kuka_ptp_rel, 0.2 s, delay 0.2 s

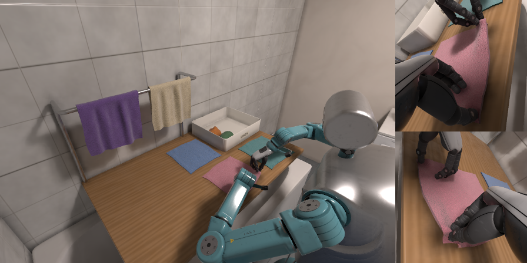R joints 77 47 -69 133 56 -72 38, 441 -88 47, -3 2 -100, 71 70 0, 0, tips 14 35 126, 20 49 125, 5 51 125. L joints 64 44 -63 134 46 -74 34, 435 83 18, 2 -2 -100, -70 71 -3, 42, tips 15 -18 125, 21 -75 125, 4 -75 126. Torso joints 185. Base. Camera 99 693 762, 61 -60 -51, -71 -71 -1

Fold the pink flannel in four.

L: PTP_REL {A1 0.30, A2 -0.48, A3 0.01, A4 -0.39, A5 0.13, A6 -0.22, A7 -0.02}
L: GRIP(26.1)
L: SET_thumb({thumb_x -0.1, thumb_y -3.1, thumb_z 0.1})
L: SET_index({index_x 0.0, index_y 3.2, index_z 0.0})
L: SET_middle({middle_x 0.0, middle_y 3.7, middle_z 0.1})
